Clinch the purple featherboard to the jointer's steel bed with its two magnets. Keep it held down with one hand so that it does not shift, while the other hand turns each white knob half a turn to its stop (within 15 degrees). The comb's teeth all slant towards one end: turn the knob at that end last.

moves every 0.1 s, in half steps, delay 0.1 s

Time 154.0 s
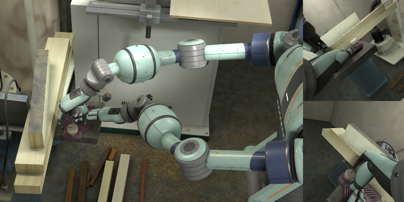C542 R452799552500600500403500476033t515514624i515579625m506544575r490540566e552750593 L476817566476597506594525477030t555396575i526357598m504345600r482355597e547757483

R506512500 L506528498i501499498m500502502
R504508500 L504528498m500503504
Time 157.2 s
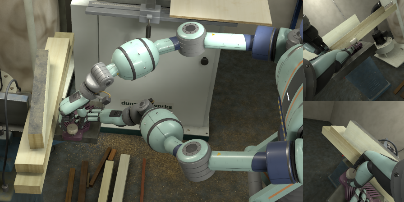C542 R451801552500600500403500476021t515523624i515574625m506544575r490540566e549736594 L475818566470595507592531477030t555396575i527357597m504346601r482356598e548759483

Rt500504500 Lm502517516
R504498502498508500500t500502500i500497500m500500499 Lr502507508
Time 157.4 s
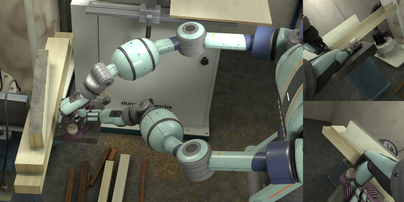C542 R451801552500600500403500476020t515524625i515575625m506544575r490540566e549736594 L475818566470595507592531477030t555396575i527356597m504346601r482356598e548759483

R504498502494524498500t500509498i500490499m500500497r500500498 Li498505505
R504500502488542499500t501516495i502483496r500500497
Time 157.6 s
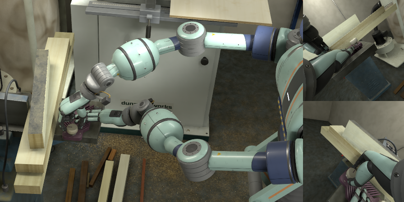C542 R451801552501600497401500484018t515525625i515573625m506544573r490540566e549735594 L475818566470595507592531477030t555396575i527357597m504346601r482355598e548759483

R504500504484558499500t502518495i502483496m500500497r500500497 Lm502518516r501507507
R506500506482566501500t504519495i502482496m500500497r500500497 Li498503503r501508508
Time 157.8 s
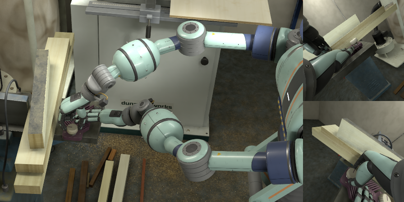C542 R451801552500600491400500505017t513526624i516571625m506544572r490540564e549735595 L475818566470595507592531477030t555396575i527357597m504346601r482356598e548759483

R506500506480570503500m500500497r500500497
R506500506478572505500m500500497r500500497 Lr501506506
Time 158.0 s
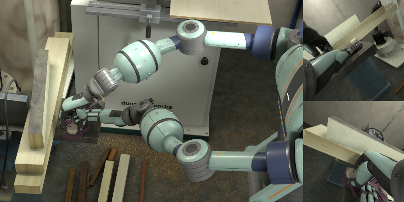C542 R451801552495599485405500530017t514526624i516571625m506544569r490540562e549734595 L475818566470595507592531477030t555396575i527357597m504346602r482356599e548759483

R506502504481576509500i501482495m500500497r500500497
R508502503481582513500
